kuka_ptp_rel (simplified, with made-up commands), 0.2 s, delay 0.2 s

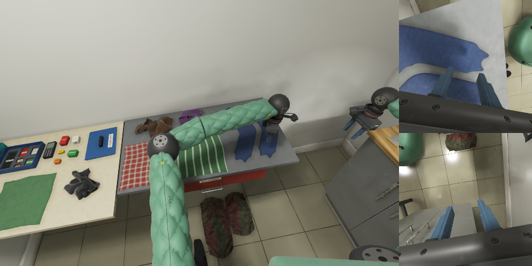R joints 49 97 -46 109 105 -86 106, 568 -667 861, 4 20 -98, 100 -6 3, 45. L joints 95 -1 -90 86 -85 90 -38, 680 -305 853, 0 0 -100, -82 57 0, 45. Torso joints 462. Base. Camera 145 148 1645, 64 -13 -75, -28 -96 -7

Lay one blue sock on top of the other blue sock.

R: PTP_REL {A1 0.48, A2 -1.90, A3 -0.25, A4 -0.26, A5 -0.93, A6 -0.52, A7 0.00}
